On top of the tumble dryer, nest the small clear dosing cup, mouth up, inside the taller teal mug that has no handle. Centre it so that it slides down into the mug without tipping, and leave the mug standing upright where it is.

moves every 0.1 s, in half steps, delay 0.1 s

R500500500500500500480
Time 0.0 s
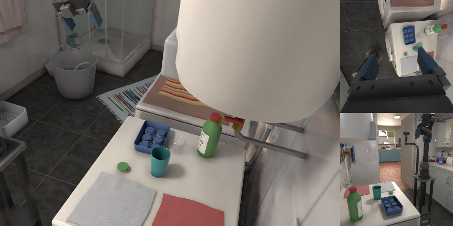C536 R442594485538589526592468477094

R508508497500502500500
R520518493503504500500
R536536489506508501500
R551550486506512501500
R563562482507514500500
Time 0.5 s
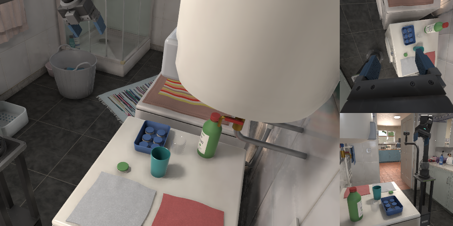C536 R447600483538588527591469472080

R571568479510518500500
R573570478511520502500
R573572478513522501500
R573572478513522501500
R573572478513524501500
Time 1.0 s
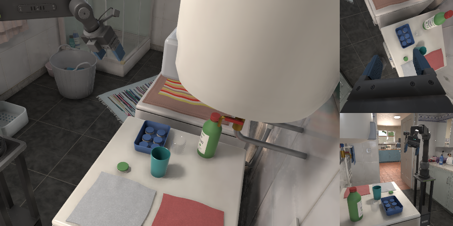C536 R466618478542586529585474453074

R573570478513524501500
R573570478514524502500
R574570477514524502500
R575570479514526500500
R574570480514526500500
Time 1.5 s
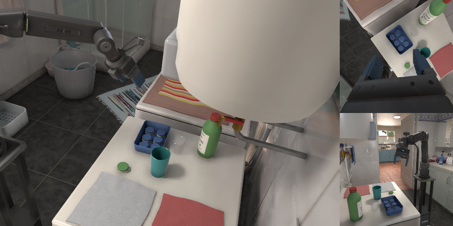C536 R486637472547583529572483433074

R573570478513524501500
R573572478513522501500
R574572480513522501500
R574572480511522502500
R573570483511520502500
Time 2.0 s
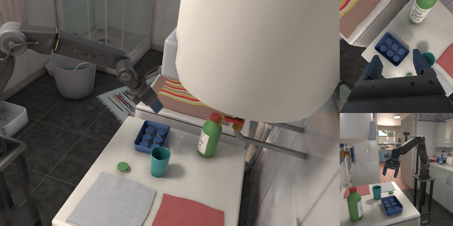C536 R506656467552580528556493418074

R573570485510518500500
R574572487510516500500
R571570494507512500500
R564564501
R551552506
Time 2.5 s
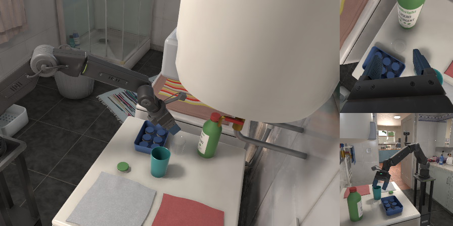C536 R525675464555579527544500410074

R536536509
R521520509
hold
hold
hold
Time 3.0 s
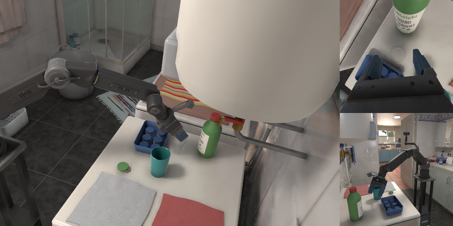C536 R532682465555579527544500410074

R501502502
R510512507
R519526513
R522540517
R520550515
R514548510
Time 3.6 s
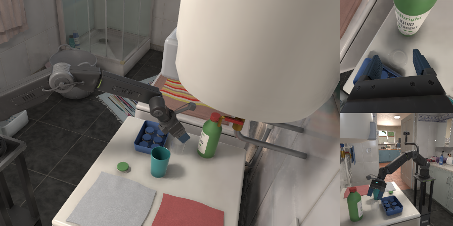C536 R535687468555579527544500410074

R507538503
R502530499
R500524500
R500514500
hold
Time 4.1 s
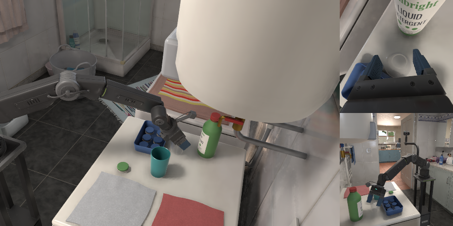C536 R537697469555579527544500410074

hold
R500500500500502500479
hold
R500500500500500500500
hold
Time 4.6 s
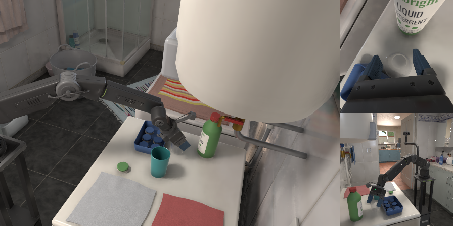C536 R537698469556579527543500410074

hold
hold
hold
hold
R500502500500500500493
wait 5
R499484498
R498464497
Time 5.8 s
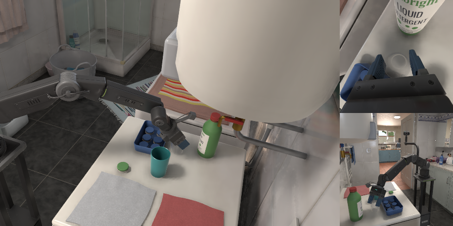C536 R537697469555579527544500410058

R497438492
R495422489500504500500
R490408483500508500500
R483406473500510500500
R475416454500512500500
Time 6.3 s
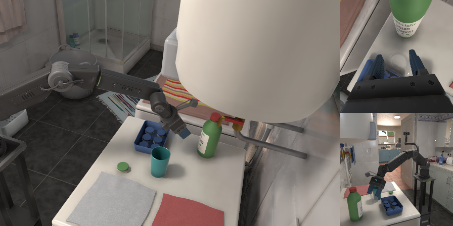C536 R535678466557579525540500408058

R467432440500514500500
R457456425500514500500
R451476417500514500500
R451494420500512500500
R458504430498510501500
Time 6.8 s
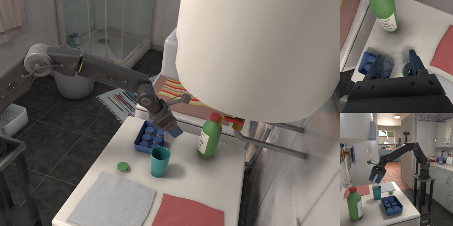C536 R524665447560578518529500404058

R468506444498508501500
R478504462
R489504481
hold
hold
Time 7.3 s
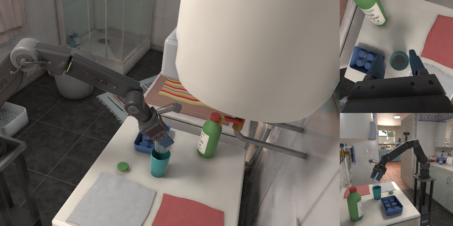C536 R518666437560578515524500403058

hold
R500512500
R500526500
R500536500
R501536502
R501534502
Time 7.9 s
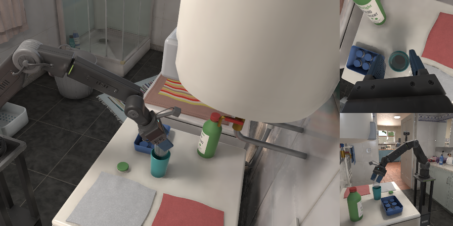C536 R518671436560579515524500403058

R500530500
R500524500
R500520500
R500518500
R500516500
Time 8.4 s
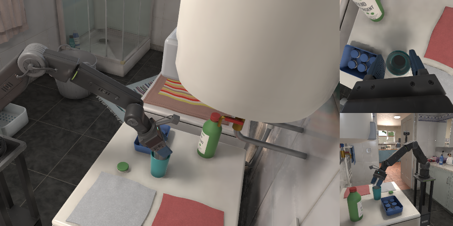C536 R518679437560579515524500403058

hold
hold
hold
R500500500500500500512
hold
hold
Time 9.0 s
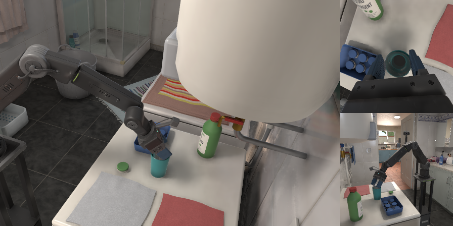C536 R518681437560579515524500403058

hold
hold
hold
R499490498500500500524
R499472498
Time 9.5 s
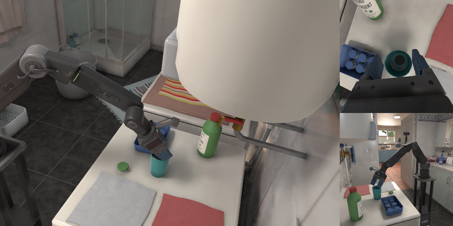C536 R518681437560579515524500403074

R489450498
R474434494
R457430491
R446434486
R446446486
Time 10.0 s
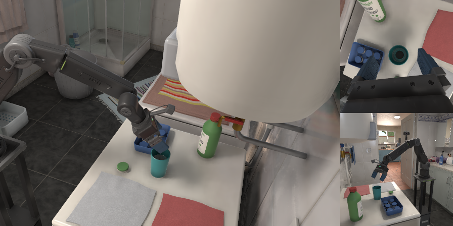C536 R512666435560578515524500403094

R459460490
R474476494
hold
R497498500
hold
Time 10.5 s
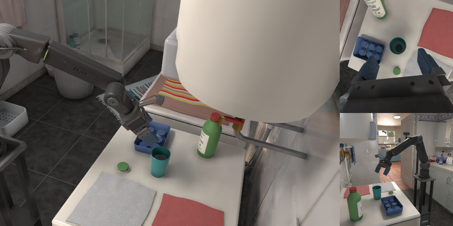C536 R504658433560579515524500403094

hold
hold
hold
hold
hold
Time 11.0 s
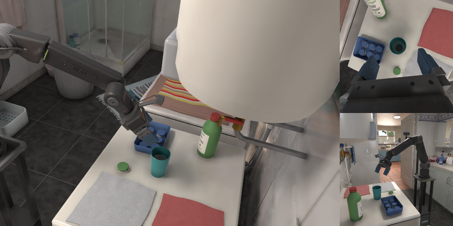C536 R504658433560579515524500403094

hold
hold
hold
hold
hold
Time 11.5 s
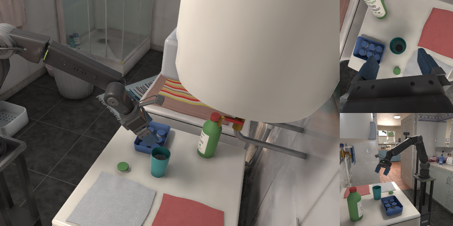C536 R504658433560579515524500403094

done
